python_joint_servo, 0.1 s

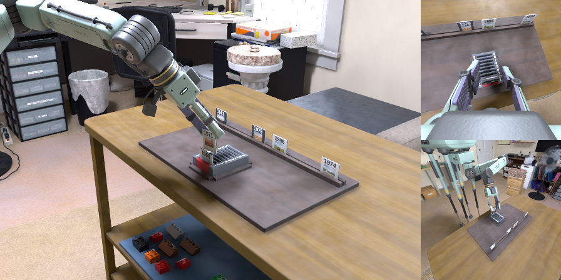R joints -38 107 85 129 -74 -63 -72, 660 -270 115, 47 -38 -80, -52 -85 10, 45. Torso joints 618. Camera -72 -771 491, 75 51 -42, 57 -82 0
arm.servo_j([-0.659, 1.860, 1.480, 2.257, -1.287, -1.098, -1.251])
arm.gripper.move(0.045)
torso.move(0.618)

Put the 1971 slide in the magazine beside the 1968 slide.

arm.servo_j([-0.655, 1.845, 1.504, 2.263, -1.254, -1.093, -1.264])
arm.gripper.move(0.043)
